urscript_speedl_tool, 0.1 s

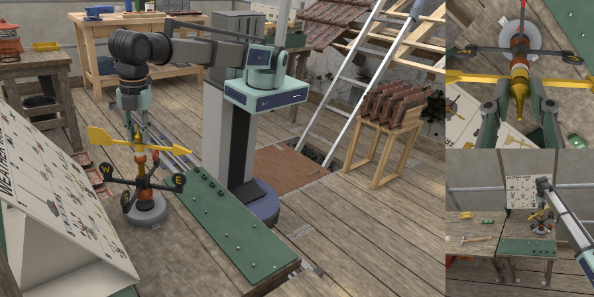R -202 395 719, 0 100 0, 100 0 -7, 25. Base. Camera 1424, 3 51 86, 100 -5 0

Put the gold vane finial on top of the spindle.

speedl(in_tool([0.000, 0.000, -0.004, 0.00, 0.00, 0.17]), a=5)
rq_move(149)
set_base([0.000, 0.000, 0.00])
